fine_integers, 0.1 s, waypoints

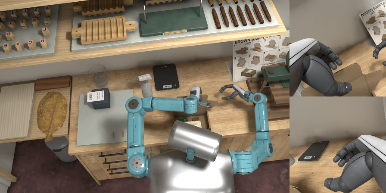R 553 -264 156, -3 87 -50, 100 4 0, 40, tips 15 20 124, 21 74 126, 4 75 125. L 446 -101 304, 17 -34 -92, -98 -3 -17, 44, tips 15 -18 124, 21 -76 126, 4 -77 125. Base. Camera -391 107 1676, 53 6 -84, -1 -100 -8
55347,-26436,15592,-15506,-16052,-8904,3991,1489,1951,12430,2111,7428,12552,386,7454,12536,44596,-10122,30386,20985,-20977,5609,4370,1519,-1764,12433,2122,-7600,12567,397,-7668,12530,0,0,0

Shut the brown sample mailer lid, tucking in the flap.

55380,-26419,15538,-15504,-16043,-8896,3997,1487,1924,12403,2109,7429,12549,388,7456,12532,46985,-10407,30292,21085,-21080,5760,4251,1507,-1839,12433,2119,-7613,12566,492,-7642,12528,-41,-43,0
